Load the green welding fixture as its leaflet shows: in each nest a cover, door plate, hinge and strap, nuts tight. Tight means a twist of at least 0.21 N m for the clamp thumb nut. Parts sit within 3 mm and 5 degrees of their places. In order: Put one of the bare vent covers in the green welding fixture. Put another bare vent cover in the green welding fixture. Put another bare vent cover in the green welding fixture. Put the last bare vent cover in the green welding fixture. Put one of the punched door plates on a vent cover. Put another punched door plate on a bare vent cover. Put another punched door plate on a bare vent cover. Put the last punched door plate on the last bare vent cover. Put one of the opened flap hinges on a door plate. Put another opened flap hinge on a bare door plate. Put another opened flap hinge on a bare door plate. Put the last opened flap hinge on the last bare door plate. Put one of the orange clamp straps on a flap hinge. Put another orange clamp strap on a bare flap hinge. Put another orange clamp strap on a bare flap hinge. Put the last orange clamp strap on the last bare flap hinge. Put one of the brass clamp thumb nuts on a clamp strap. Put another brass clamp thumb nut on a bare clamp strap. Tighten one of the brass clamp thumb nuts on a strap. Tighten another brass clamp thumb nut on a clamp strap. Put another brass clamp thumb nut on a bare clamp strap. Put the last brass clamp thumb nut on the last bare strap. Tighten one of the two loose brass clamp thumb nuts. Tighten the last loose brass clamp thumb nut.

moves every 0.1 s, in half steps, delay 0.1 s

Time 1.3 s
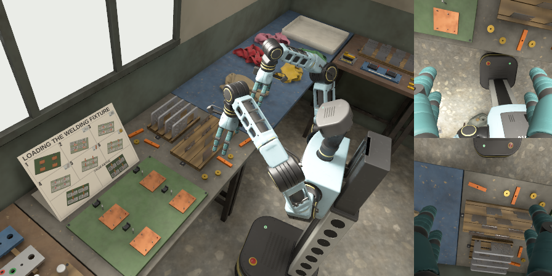C544 R578706532500600500459500409112t519434631i519566631m481566631r481434631e645682550 L538710464500600500541500591112t519566631i519434631m481434631r481566631e579684405

R502438500e498440500 L504438501e498440502
R502440500e500440502 L504440501e498440502
R502440498e498440500 L502438498e498440502
R504442499e500440502 L502440498e498440500
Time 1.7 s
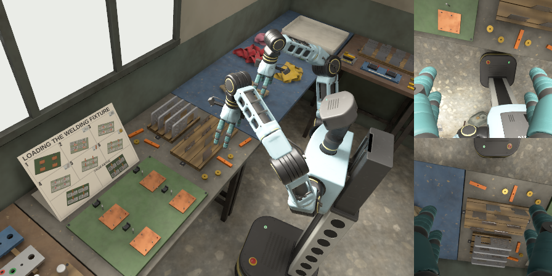C544 R577696532500600500459500409112t519434631i519566631m481566631r481434631e645673550 L538701464500600500541500591112t519566631i519434631m481434631r481566631e579675405

R504438499e498440500 L502438498e500440502
R502440498e498440500 L502440498e500440502
R502440500e498442500 L502442500e500440502
R502440500e498442500 L502440500e498442502
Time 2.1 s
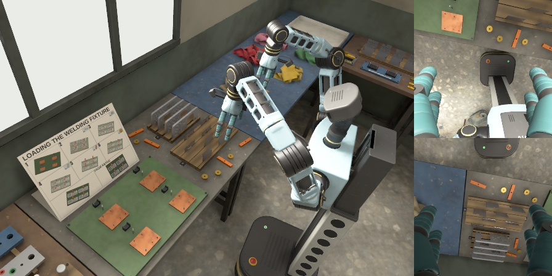C544 R578687532500600500459500409112t519434631i519566631m481566631r481434631e645663550 L538692464500600500541500591112t519566631i519434631m481434631r481566631e579665405

R502440500e498442500 L502440500e498442502
R502438500e498442500 L502438498e498442502
R502440498e498442500 L502440498e498442500
R502440498e498442500 L502440498e500442502
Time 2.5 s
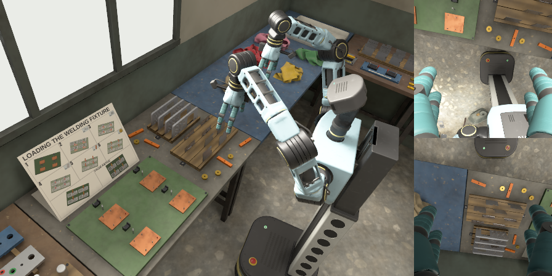C544 R577678532500600500459500409112t519434631i519566631m481566631r481434631e645654550 L538683464500600500541500591112t519566631i519434631m481434631r481566631e579656405

R504444499e500442502 L504442499e500442502
R504442499e500442502 L504442501e500442502
R504442501e500442502 L504442501e498442502
R502440500e498442500 L502440500e498442502
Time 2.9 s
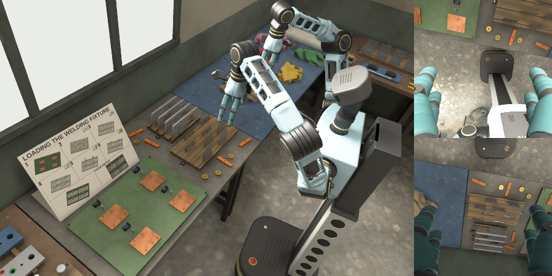C544 R578669532500600500459500409112t519434631i519566631m481566631r481434631e645645550 L538674463500600500541500591112t519566631i519434631m481434631r481566631e579647405

R502438500e496442499 L502440498e498442502
R502440498e496442499 L502440498e498442502
R502442498e498442500 L502442498e500442502
R502442498e498442500 L502440498e500442502
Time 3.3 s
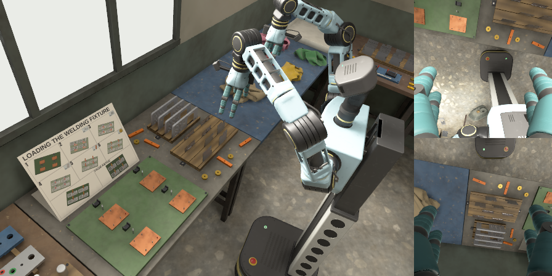C544 R578660532500600500459500409112t519434631i519566631m481566631r481434631e645637550 L538665464500600500541500591112t519566631i519434631m481434631r481566631e579639405

R502442498e498442500 L502440498e500442502
R502444498e500442502 L504444501e498442500
R504450499e501442504 L504450501e498442498
R504460501e503450505 L502460500e497450495
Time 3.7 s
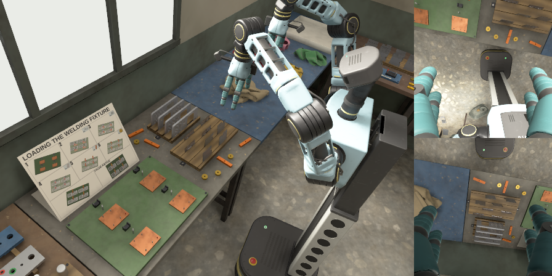C544 R577651532500600500459500409112t519434631i519566631m481566631r481434631e645628550 L538656464500600500541500591112t519566631i519434631m481434631r481566631e579630405

R504470501e502464502 L502472498e498464498
Le498480500
L502490498
hold
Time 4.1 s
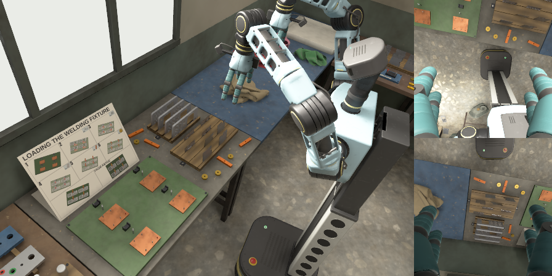C544 R578646532500600500459500409112t519434631i519566631m481566631r481434631e646621550 L538651464500600500541500591112t519566631i519434631m481434631r481566631e579623404

hold
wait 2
R502500500
R497506506502504502500
R489518518505510505500
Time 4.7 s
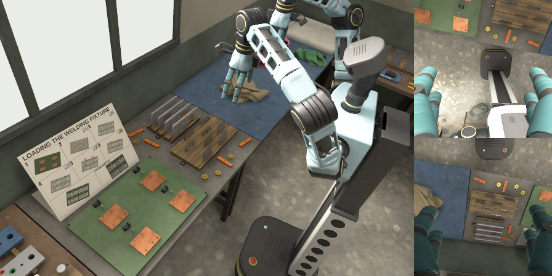C544 R578646532500600500459500409112t519434631i519566631m481566631r481434631e646621550 L538650463500600500541500591112t519566631i519434631m481434631r481566631e579623404

R480534535509520510500
R468554556514528514500e505514531
R459574574517536521500e509520544
R451594589519540530500e511528555
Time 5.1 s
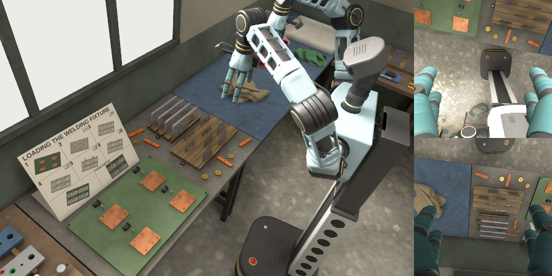C544 R574652538496600505449502414112t519434631i519566631m481566631r481434631e647622554 L538650463500600500541500591112t519566631i519434631m481434631r481566631e579623404

R445614600520542536500e518534564
R442630602521540544500e523542571
R444644592518534552500e528550576
R448654570510526561500e533560581
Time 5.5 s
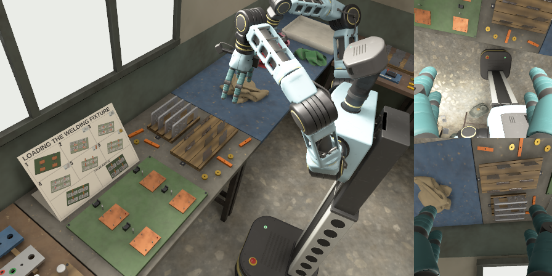C544 R566666552483597516433501426112t519434631i519566631m481566631r481434631e649626561 L538650464500600500541500591112t519566631i519434631m481434631r481566631e579623404

R448656530498512571500e537570583
R447640479484492581500e537578581
R438598421473470589500e530580572
R429534370466444596500e518574560
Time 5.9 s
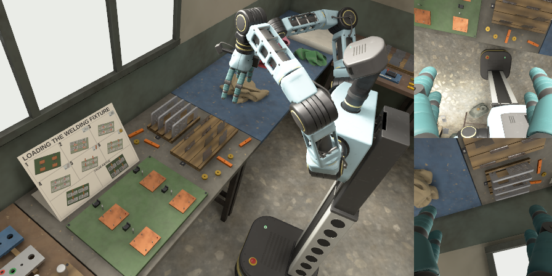C544 R555692560449583522431475432112t519434631i519566631m481566631r481434631e655638576 L538650464500600500541500591112t519566631i519434631m481434631r481566631e579623404

R425464329465422600500e504566547
R438406305469402600500e492556537
R468374292479386598500e481550527
R511372293491374588500
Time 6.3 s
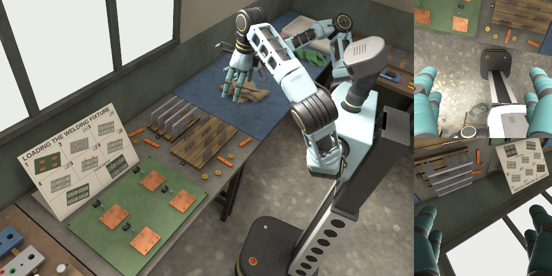C544 R543689539416553491472443423112t519434631i519566631m481566631r481434631e655645580 L538650464500600500541500591112t519566631i519434631m481434631r481566631e579623404

R556398302507366576500e468544519 L502500498
R596442326522364561500e465544516
R623496362539366545500e463546516
R635550409558376528500e463546514
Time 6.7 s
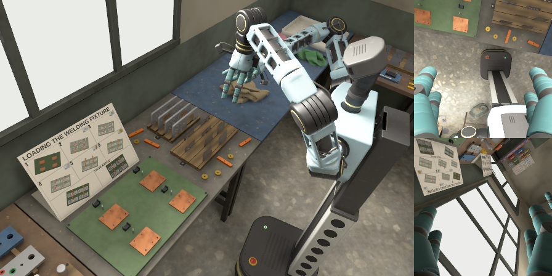C544 R546671507426518436548447430112t519434631i519566631m481566631r481434631e651650583 L538650464500600500541500591112t519566631i519434631m481434631r481566631e579623404

R631594459573388514500e463546512
R612626511586406504500e464542508
R587642559596424496500e466542507
R560644599603444491500e469538505
